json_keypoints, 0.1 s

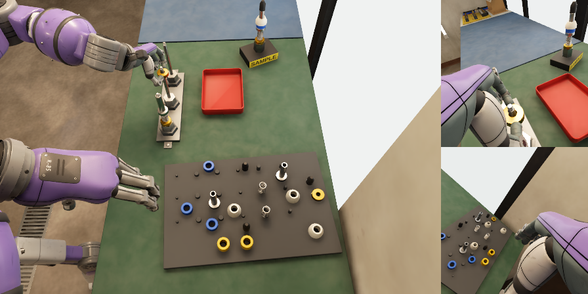R 417 -46 381, 0 0 -100, 100 0 0, 96, tips 15 -12 123, 21 106 124, 4 106 125, -13 107 122. L 491 407 143, 36 -10 -93, -26 -96 0, 16, tips 17 -24 106, 17 -67 108, 6 -44 67, -10 -41 60. Base. Camera 559 -249 806, 6 51 -86, 98 -18 -4
{"right": {"points": [417.1, -46.4, 501.4, 359.4, -46.3, 381.3, 475.4, -46.2, 381.5], "thumb": [14.9, -12.0, 123.1], "index": [21.1, 105.6, 124.2], "middle": [3.9, 106.3, 125.3], "ring": [-12.5, 106.7, 121.6]}, "left": {"points": [448.1, 419.0, 253.8, 486.6, 389.8, 142.6, 496.0, 424.2, 142.5], "thumb": [16.8, -24.5, 106.2], "index": [17.2, -66.6, 108.1], "middle": [6.3, -43.8, 67.4], "ring": [-10.0, -41.1, 60.4]}, "base": [0.0, 0.0, 0.000]}

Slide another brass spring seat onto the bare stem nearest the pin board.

{"right": {"points": [417.2, -46.4, 501.3, 359.5, -46.2, 381.2, 475.5, -46.2, 381.4]}, "left": {"points": [448.1, 419.2, 217.9, 487.0, 391.2, 106.7, 495.6, 423.0, 106.6], "thumb": [17.2, -25.8, 105.2], "index": [17.3, -62.6, 106.7], "middle": [6.3, -43.8, 67.5], "ring": [-10.0, -41.1, 60.5]}, "base": [0.0, -0.1, 0.000]}
